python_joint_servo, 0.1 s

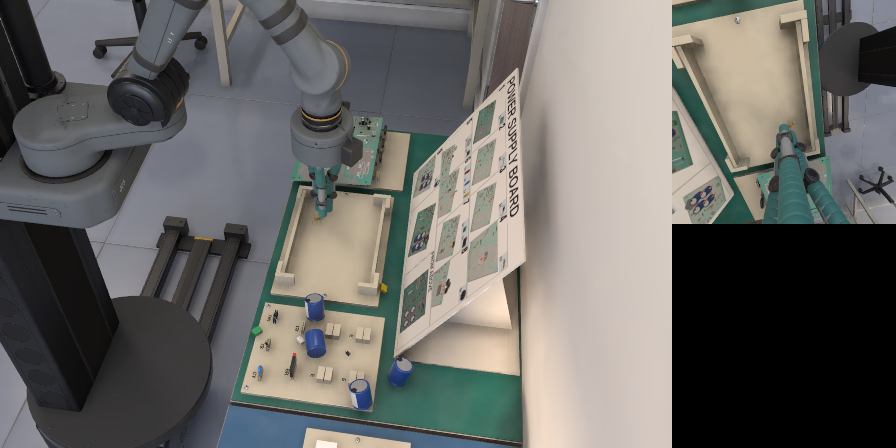R joints -21 26 19 125 -11 42 43, 496 33 845, 0 0 -100, -86 -51 0, 2. Torso joints 670. Base. Camera 655 -861 1775, -10 67 -73, 99 15 0
arm.servo_j([-0.373, 0.458, 0.326, 2.187, -0.184, 0.727, 0.755])
arm.gripper.move(0.002)
torso.move(0.670)
base.move(0.000, 0.000, 0.000)

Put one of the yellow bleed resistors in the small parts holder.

arm.servo_j([-0.360, 0.439, 0.316, 2.187, -0.188, 0.739, 0.680])
arm.gripper.move(0.000)
